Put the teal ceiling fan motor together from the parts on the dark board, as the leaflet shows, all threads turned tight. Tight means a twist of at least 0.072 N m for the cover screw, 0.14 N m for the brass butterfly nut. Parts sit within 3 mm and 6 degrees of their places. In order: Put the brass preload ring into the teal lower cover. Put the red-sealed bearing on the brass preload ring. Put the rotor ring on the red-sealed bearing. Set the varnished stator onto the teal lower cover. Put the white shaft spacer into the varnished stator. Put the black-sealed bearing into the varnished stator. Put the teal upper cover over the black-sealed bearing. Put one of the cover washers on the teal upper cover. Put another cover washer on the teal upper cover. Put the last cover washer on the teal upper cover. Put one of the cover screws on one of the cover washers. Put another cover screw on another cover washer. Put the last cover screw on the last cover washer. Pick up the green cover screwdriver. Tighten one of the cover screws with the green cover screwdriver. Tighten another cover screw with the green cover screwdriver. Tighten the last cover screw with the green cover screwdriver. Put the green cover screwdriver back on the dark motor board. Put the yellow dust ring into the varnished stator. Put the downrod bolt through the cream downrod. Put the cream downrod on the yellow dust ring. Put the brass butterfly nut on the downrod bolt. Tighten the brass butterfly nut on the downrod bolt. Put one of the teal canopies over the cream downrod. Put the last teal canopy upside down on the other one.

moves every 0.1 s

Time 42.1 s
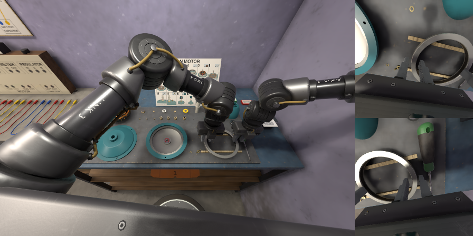C550 R576635327500600500600500500027e622533303 L536635327500600500600500500026e482535324 E506550

R500513499e502515502 L500513499e502514501
R500508499 L500508500e500512502
hold
hold
hold
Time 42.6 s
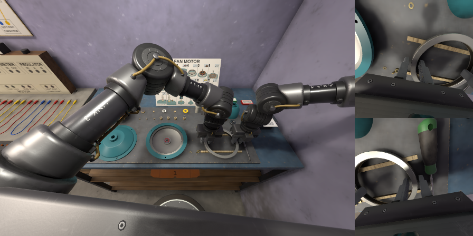C550 R576639327500600500600500500027e622537304 L536639327500600500600500500026e482539325 E506550

hold
hold
R500500500500500500473 L500500500500500500473
hold
hold
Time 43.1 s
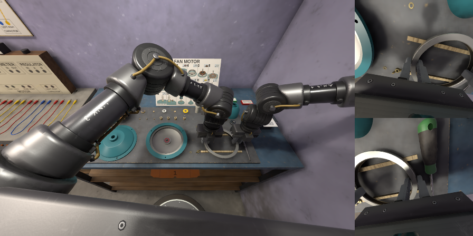C550 R576639327500600500600500500013e622537304 L536639327500600500600500500013e482539325 E506550

hold
hold
hold
R497486500 L497486500
R491474500 L491474500
R471472502 L471472501
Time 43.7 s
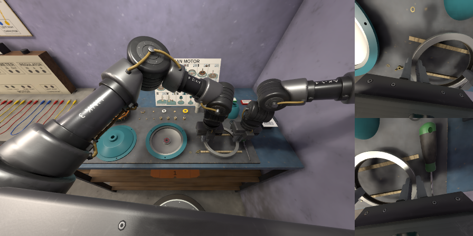C550 R575635327500600500600500500013e621534303 L534635327500600500600500499013e480536325 E506550

R449479501 L449480501
R433488503 L433488503e441483520
R429492504 L429492504e438485517
R430494503 L430494503e437488513
R433494502 L433494502e437490509
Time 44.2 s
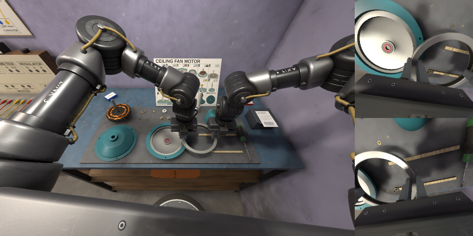C550 R544629328500600499600500500013e599530316 L503629328501600501600499499013e454528333 E506550

R433494502 L433494502e437491505
R432494502 L432494502e436492501
R431494503 L431495503e435492496
R434496502 L434497502
R449504502 L449504501
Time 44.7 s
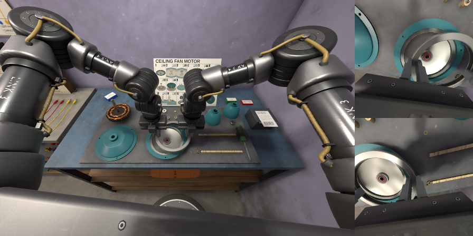C550 R512627330501600499600499500013e569530323 L471627330500600500600500499013e423524334 E506550

R468512501 L468512500
R487511501 L486511501
L497505501
R501499500
hold
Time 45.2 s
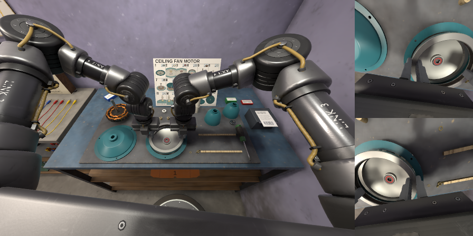C550 R505631330500600500600500500013e560534323 L465630330500600500600500499013e414528333 E506550

hold
hold
hold
hold
hold
hold
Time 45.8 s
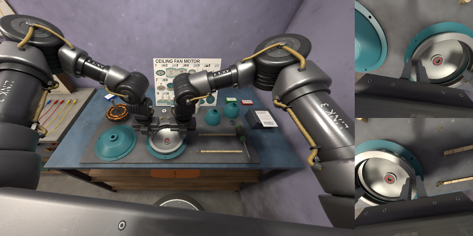C550 R506631330500600500600500500013e560534324 L465630330500600500600500499013e414528333 E506550

hold
R501503500 L500503499
R501507500 L501508499
R501510500 L501510499
R500508500e499504501 L500508500
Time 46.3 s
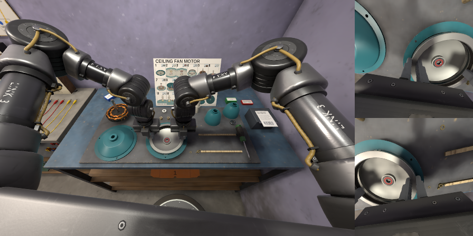C550 R506633330500600500600500501013e560536324 L465633330500600500600500500013e414530334 E506550

Re498501500
R500501499 L500501499499499500500
hold
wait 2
R500501500 L500501500
R500503500 L500503500
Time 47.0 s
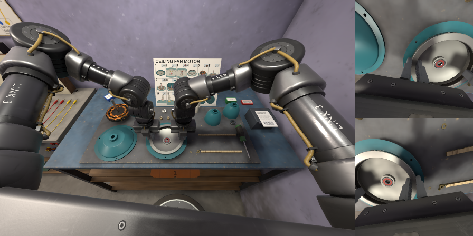C550 R506635330500600500600500500013e559537324 L465635330500600500600500500013e415531334 E506550

R500502500501501500500
hold
hold
R500502500500500500511 L500502499500500500511
hold
hold
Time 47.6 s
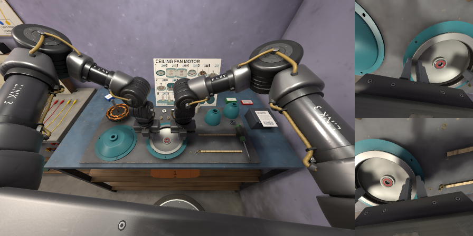C550 R506636331500600500600500500020e559537324 L465635331500600500600500500013e415532335 E506550

hold
L499501500
hold
hold
R505491500500503500500 L495491503500497500514
R512481500500507500500 L490482508500492501500
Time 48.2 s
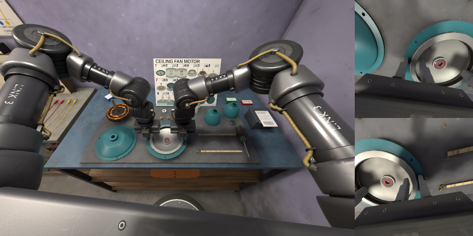C550 R506635330500600500600500499024e559537324 L465635331500600500600500501037e414531334 E506550

R526471500500518500500 L478475518500482500500e475480488
R540470500500528500500 L466476527500473500500e466483485
R549468501500535500500 L457477534500466500500e459486482
R551469501500536500500 L455478536500465500500e463490482
R552468501500536500500e552476484 L454478537500465500500e467491482
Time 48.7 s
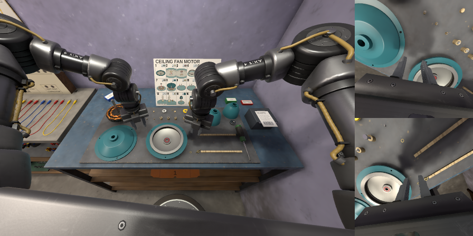C550 R522622331500600500592500462024e580528321 L451625342500600500592500538038e398524327 E506550

R553468501500537500500e548468478 L454477537500465500500
R552468500500537500500e546468475 L454477536500464501500
R552468500499537500500e546475473 L454477536500464501500
R552468501499536500500e543475470 L455477536501465501500
R550470501499535500500e538474468 L456478537501465501500
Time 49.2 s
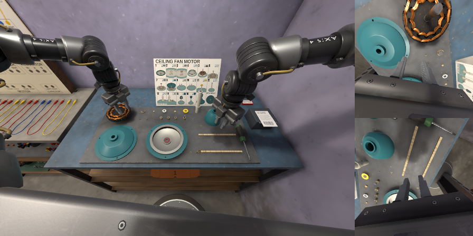C550 R549605331500600501548501412024e603514309 L427613361500600499550500586038e388521320 E506550

R542474501500530500500e530479472 L455478537500464501500
R531481500500522500500 L457479534500466500500
R518489500500512499500 L465487527500473500500
L476496520501482501500
L488501511500491501500
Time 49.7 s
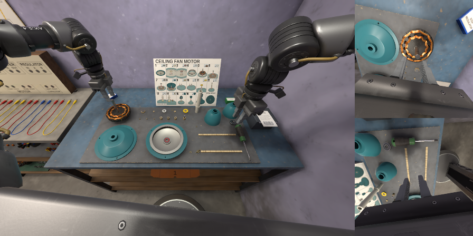C550 R563597331500600501517501401024e613509300 L409605376500600499503501600038e388521320 E506550

R499500500500500500500 L496501504
R500500500 L500500500
hold
hold
hold
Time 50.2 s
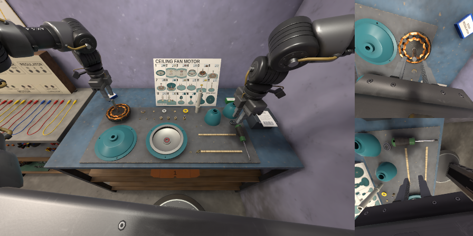C550 R563597331500600501517501401024e613509300 L408605377500600499500501600038e388521321 E506550

hold
hold
hold
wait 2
L500508500
L500517500501500500500
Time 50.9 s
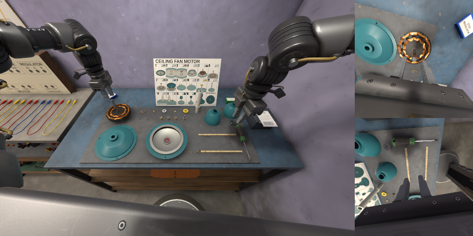C550 R563597331500600501517501401024e613509300 L408607377500600500500500600038e388521321 E506550

L500525500
L500526500
L500526500
L500522500
L500514500
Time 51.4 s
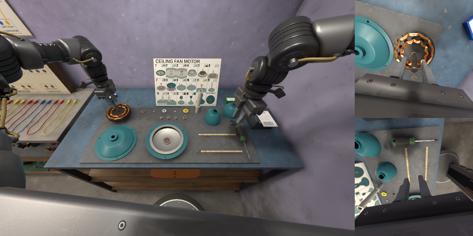C550 R563597331500600501517501401024e613509300 L408619377500600500500500600038e387529322 E506550

hold
hold
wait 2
L500500500500500500462
hold
hold
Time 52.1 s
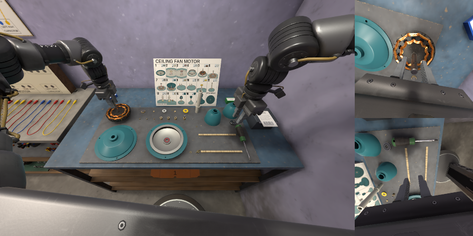C550 R563597331500600501517501401024e613509300 L408619377500600500500500600029e387529323 E506550

hold
hold
hold
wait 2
L501487499
L504475497
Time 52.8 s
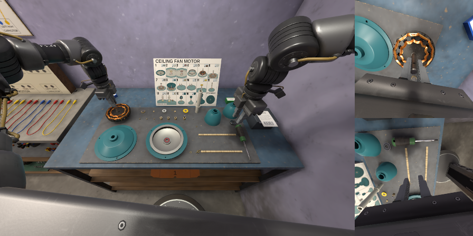C550 R563597331500600500517500401024e613508299 L408618377500600500500500600015e387529322 E506550

L521469488e502477494
L541467476e503479495
L555475467e505485498
L558483465e509490502
L557490466e513492505
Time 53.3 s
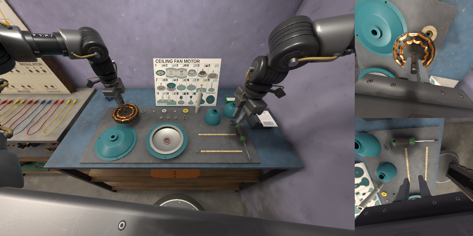C550 R563597331500600501517501401024e613509300 L428609365499600500500500600015e388522321 E506550

L557491466e518492507
L557490465e524491509
L558489464e529488510
L558489465e537481509
L559490465e542481509
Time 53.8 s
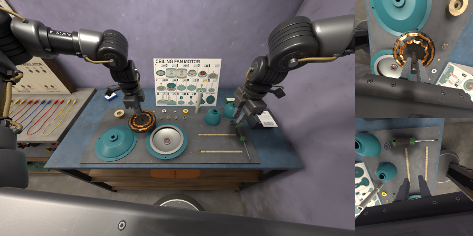C550 R563597331500600501517501401024e613509300 L455607349500600500500500600015e400518325 E506550

L558491465e545485509
L558490465e547489509
L557491465e549490507
L553494467e549492505
L539504476e539502506
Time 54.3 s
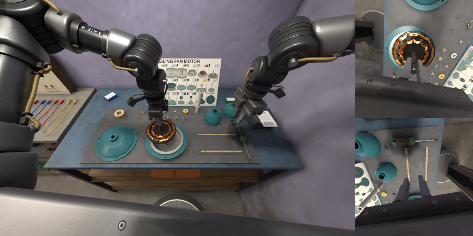C550 R563597331500600501517501401024e613509300 L482606333500600500500500600015e423513330 E506550

L523513486e524511507
L507512495e510511505
L501504498e504503501
Le501498499
Le500496498
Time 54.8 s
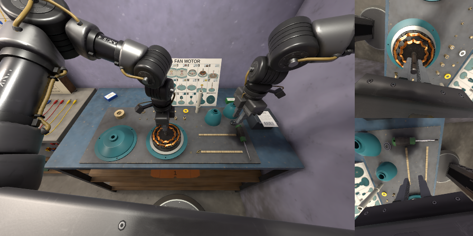C550 R563597331500600501517501401024e613509300 L486611330500600500500500600015e430517332 E506550

hold
hold
L499495500
hold
hold
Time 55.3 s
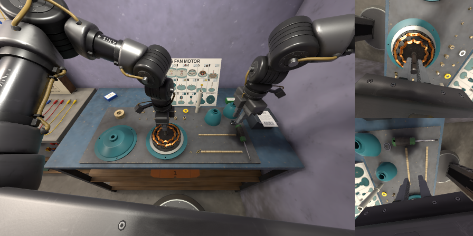C550 R563597331500600501517501401024e613508300 L485611330500600500500500600015e429517332 E506550

hold
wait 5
L500494498
hold
hold
hold
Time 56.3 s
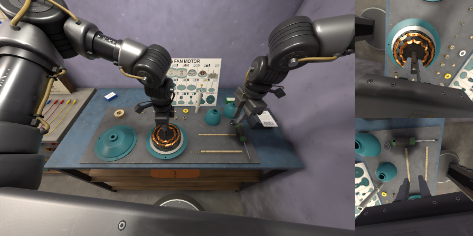C550 R563597331500600501517501401024e613508300 L485611330500600500500500600015e429516332 E506550

L500501499
L500506498
L500508498e502508503
L500505498e503503501
L500503499e502502501
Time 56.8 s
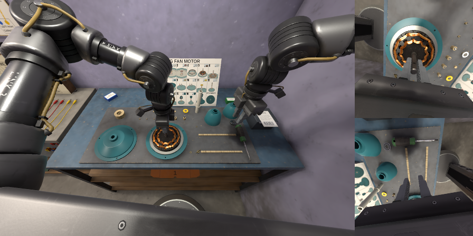C550 R563597331500600501517501401024e613509300 L485615330500600500500500600015e430520333 E506550

L500502499e502501500
Le501501500
L500497499
hold
hold
hold
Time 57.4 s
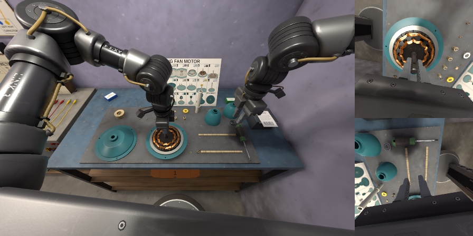C550 R563597331500600501517501401024e613509300 L485617330500600500500500600015e430521333 E506550

L500499498
L500503499e501504501
L500506499e504505501
L500506499e503504501
L500505499e502504501
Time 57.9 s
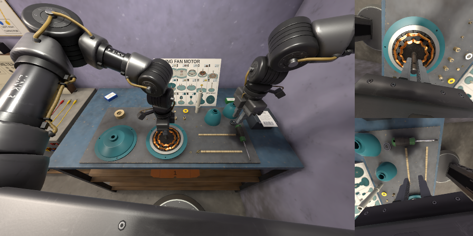C550 R563597331500600501517501401024e613509300 L485620330500600500500500600015e431523334 E506550

Le500504501
Le501503501
Le501502500
Le501502500
Le501502500
Le501502500
Le501502500
Le501502500
L499505499499500500511e501500500
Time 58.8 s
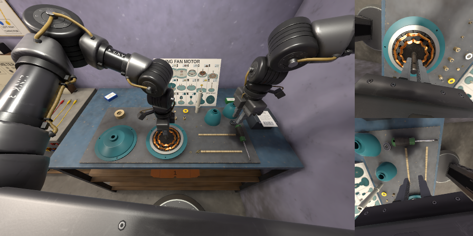C550 R563597331500600501517501401024e613509300 L485620330500600501500499600015e431524335 E506550

L499502499
L499500499
hold
L500499500
hold
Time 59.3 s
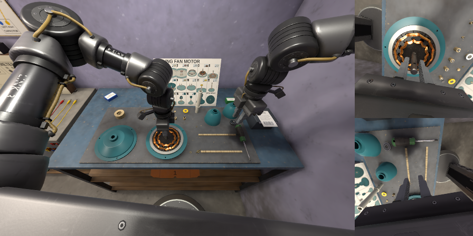C550 R563597331500600501517501401024e613509300 L485620330500600500500500600026e431523334 E506550

hold
L500486500500500500509
L499472502
L498462514
L496466528
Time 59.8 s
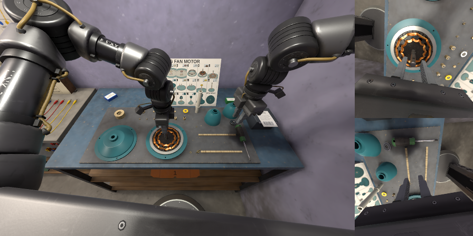C550 R563597331500600501517501401024e613509300 L485611332500600500500500600035e429517332 E506550

L494485545
L492508556500500500500e500508503
L491524562e507520508
L491528563e512523509
L491528563e517524509
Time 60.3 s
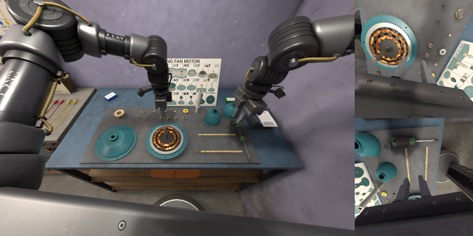C550 R563597331500600501517501401024e613509300 L481613357500600499500501600035e430520333 E506550

L491528562
L491530560
L493533554
L495535539
L498534521e516534504
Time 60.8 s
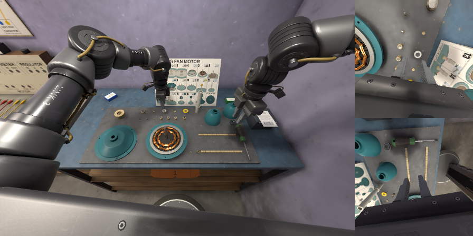C550 R563597331500600501517501401024e613509300 L478628383500600499500501600035e443535337 E506550

L499523507e503523503
hold
L500501500
hold
hold
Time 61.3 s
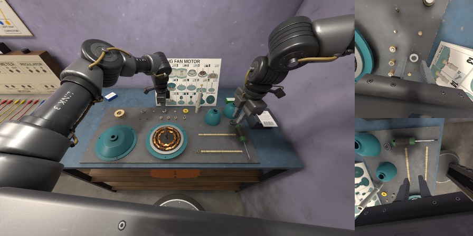C550 R563597331500600501517501401024e613509300 L478633385500600500500500600035e444541338 E506550

hold
L500500500
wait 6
L500500500
L500501501
hold
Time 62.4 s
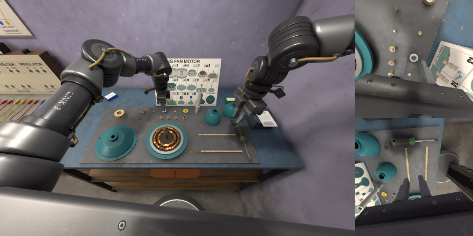C550 R563597331500600501517501401024e613509300 L478634386500600500500500600035e444541338 E506550

L500500500
hold
hold
L500508500
L500516500
L500520500
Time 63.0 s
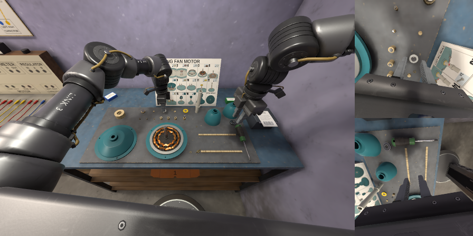C550 R563597331500600501517501401024e613509300 L478636386500600500500500600035e445543338 E506550

L500517501
L500510500
hold
hold
hold
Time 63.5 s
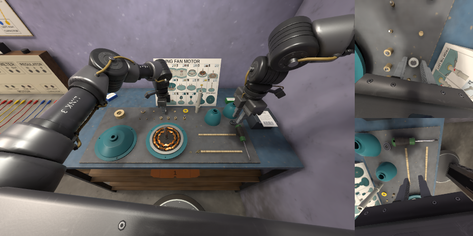C550 R563597331500600501517501401024e613509300 L478641386500600500500500600035e445547338 E506550

hold
L500500500500500500485
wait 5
L500500500500500500493
L500500500500500500504
hold
hold
hold
hold
